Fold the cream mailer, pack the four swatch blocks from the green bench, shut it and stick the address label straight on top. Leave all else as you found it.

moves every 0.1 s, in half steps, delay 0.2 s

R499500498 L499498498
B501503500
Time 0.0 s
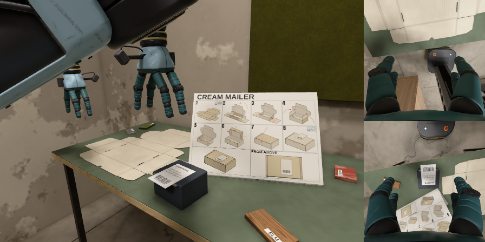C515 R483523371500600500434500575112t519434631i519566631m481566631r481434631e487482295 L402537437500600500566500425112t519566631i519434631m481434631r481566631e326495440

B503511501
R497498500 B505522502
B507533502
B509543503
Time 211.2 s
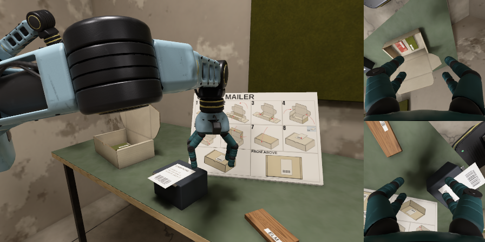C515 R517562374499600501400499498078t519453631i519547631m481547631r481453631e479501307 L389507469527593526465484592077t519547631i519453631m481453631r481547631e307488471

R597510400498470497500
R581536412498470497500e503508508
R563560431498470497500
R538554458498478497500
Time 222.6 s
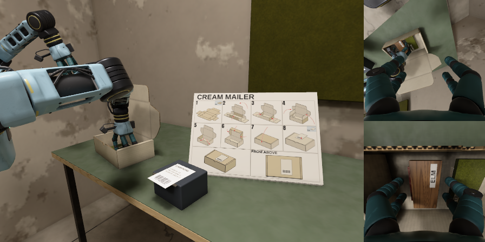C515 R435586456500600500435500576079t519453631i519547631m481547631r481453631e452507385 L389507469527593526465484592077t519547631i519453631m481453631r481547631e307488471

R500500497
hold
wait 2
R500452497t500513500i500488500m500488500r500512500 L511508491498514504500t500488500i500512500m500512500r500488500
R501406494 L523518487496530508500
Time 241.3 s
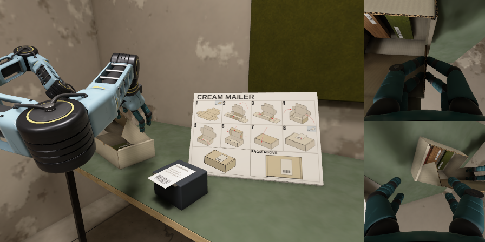C515 R454545431483579558418456536090t519447631i519553631m481553631r481447631e449526328 L407557482555568548432504573000t518508630i519496630m481494631r481506630e324485498

R523500539528478529500
R521502540526480530500
R521504540526480530500
R522502541526480530500
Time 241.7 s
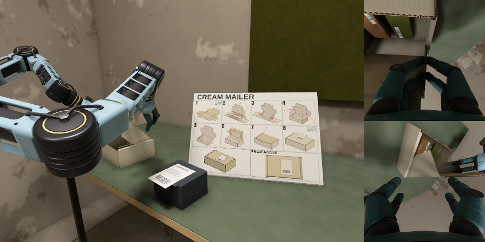C515 R458544438462564566424438517090t519447631i519553631m481553631r481447631e449531335 L407557482555568548432504573000t518508630i519496630m481494631r481506630e324485498

R521512546523482527500
R518536558517486520500
R516560571
R510574576
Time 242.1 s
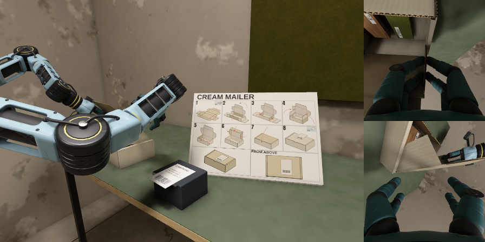C515 R462546445443546568435424498090t519447631i519553631m481553631r481447631e449536348 L407557482555568548432504573000t518508630i519496630m481494631r481506630e324485498

R498574575
R479560568
R463548561499502498500
R453538556
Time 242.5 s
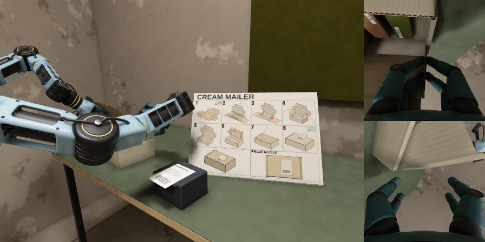C515 R463556456440542568438421493090t519447631i519553631m481553631r481447631e447538360 L407557482555568548432504573000t518508630i519496630m481494631r481506630e324485498

R452532546500502497500
R458522528503500495500
R468512509505498493500
hold
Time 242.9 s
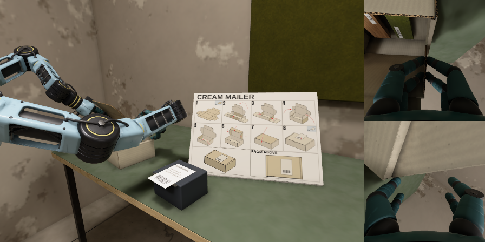C515 R457564467440542568438422494090t519447631i519553631m481553631r481447631e444540367 L407557482555568548432504573000t518508630i519496630m481494631r481506630e324485498

R492500497
hold
hold
hold
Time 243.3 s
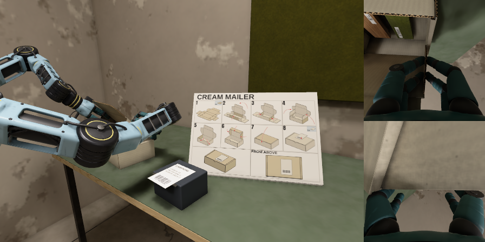C515 R453565468441542568436424492090t519447631i519553631m481553631r481447631e444542366 L407557482555568548432504573000t518508630i519496630m481494631r481506630e324485498

Lt500487493i500520488m500522487r500476484
Lt500498499i500504498m500504498r500495498
Lt500502500i500498500m500498500r500502500
Lt500503500i500496500m500496500r500504500
Lt500505500i500492500m500492500r500507500
Lt500507501i500491501m500491500r500508500
Lt500507501m500494500r500506500
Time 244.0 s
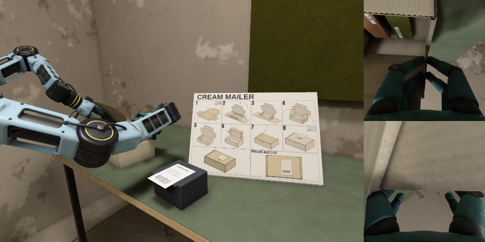C515 R453565468441542568436424492090t519447631i519553631m481553631r481447631e444542366 L407558482555568548432504573003t518512630i519493630m481491631r481510631e324485498

Lt500501501m500498500r500503500
hold
hold
L495494497i500499500
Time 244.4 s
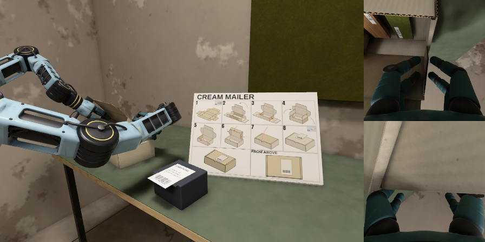C515 R453565468441542568436424492090t519447631i519553631m481553631r481447631e444542366 L407558482555568548432504573017t518518631i519485631m481484631r481516631e324485498

L484480487501502502500
L475466480
L469456474
Ri500500501 L472460477501502502500
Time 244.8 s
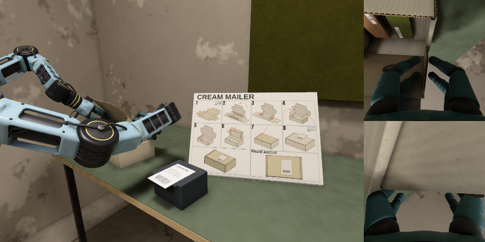C515 R453565468441542568436424492090t519447631i519553631m481553631r481447631e444542366 L406557481555568548432504573015t518516631i519484631m481484631r481516631e323485498

L481474484
hold
hold
hold
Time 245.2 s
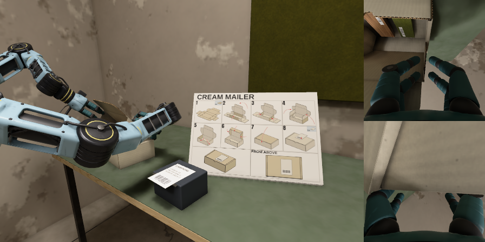C515 R453565468441542568436424492090t519447631i519553631m481553631r481447631e444542366 L402550478555568548433502574016t518516631i519484631m481484631r481516631e319482498

Ri500499500 L479490515493506511500t500495500i500505500m500505500r500496500
L458484531485514523500
Ri500499499 L441478542479520531500t500495500m500505500r500496500e388510511
L438478545476522534500t500495500i500505500m500505500r500496500
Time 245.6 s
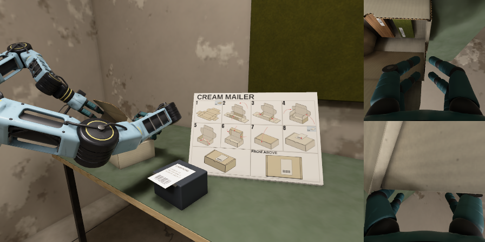C515 R453565468441542568436423492090t519447631i519553632m481553631r481447631e444542366 L401550478554570547433502575014t518515631i519485631m481485631r481516631e318482498

L438476545476522534500t500495500i500505500m500505500r500496500
L444476540478522532500t500495500m500505500r500496500
L461478523485528529500t500496500i500505500m500505500r500496500
L482480500492534525500r500496500
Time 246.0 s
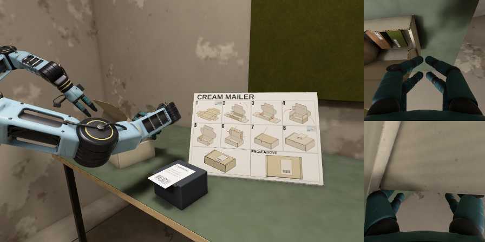C515 R453565468441542568436424492090t519447631i519553631m481553631r481447631e444542366 L391546485544584531443500582001t518508631i519491631m481491631r481511631e299484500

L497482481498540520500r500495500
L505482472502542517500t500495498i500506497m500506497r500495498
L508482469503544516500i500506497m500506497e526480496
Ri500500501 L508482469503544516500
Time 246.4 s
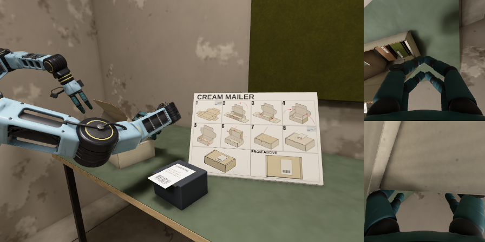C515 R453565468441542568436424492090t519447631i519553631m481553631r481447631e444542366 L386543487535592518460498591000t518506632i519493632m481494632r481508632e294486500

L509480471503544516500i500507498m500506498r500495498
L509480471502544514500
L508482469502544514500i500506497r500495498
L508482469502544514500t500496498i500505497m500505498
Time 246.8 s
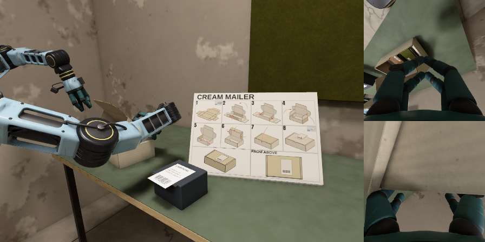C515 R453565468441542568436424492090t519447631i519553631m481553631r481447631e444542366 L388540481529595510489493599000t518505632i519493632m481495631r481508631e299483499

L508482469502544514500r500496498
L509482471502544514500r500495498e538482492
L509482471502544514500t500497498
L508482469502544514500
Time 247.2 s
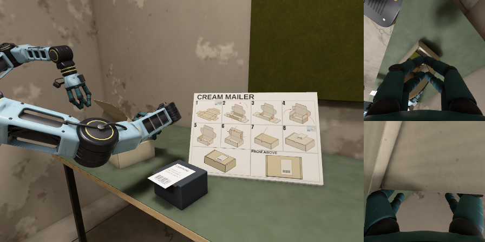C515 R453565468441542568436424492090t519447631i519553631m481553631r481447631e444542366 L389537477523597505512492599000t518505631i519493631m481495631r481508631e304481499

L508482469502544514500
Ri500499500 L508482469502544514500
L508482469502544514500i500505498r500496498
L510482468503544516500t500497499
